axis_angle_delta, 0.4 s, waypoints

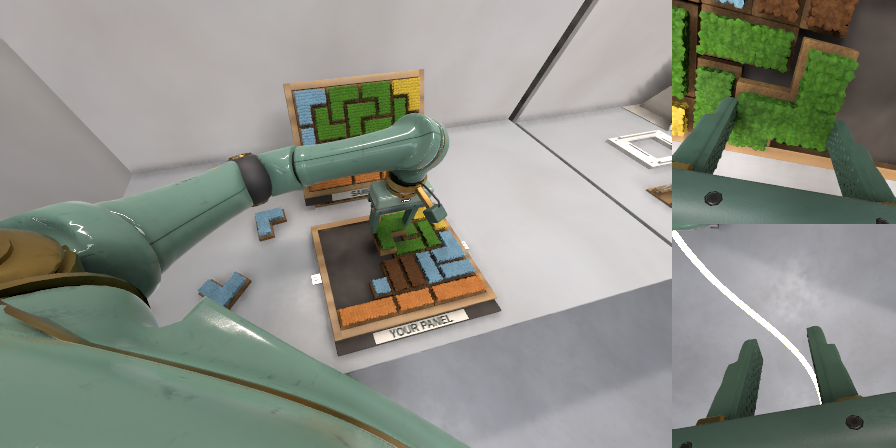R 247 -469 143, 1 0 -100, 96 -29 1, 36. L 474 50 69, 0 0 -100, -63 77 0, 69. Base. Head 26 54. Camera 152 31 485, 52 25 -81, 43 -90 0

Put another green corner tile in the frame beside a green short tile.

left position: -0.1 0.1 -1.1; gripper: 5.9
base: 0.0 0.0 0.0
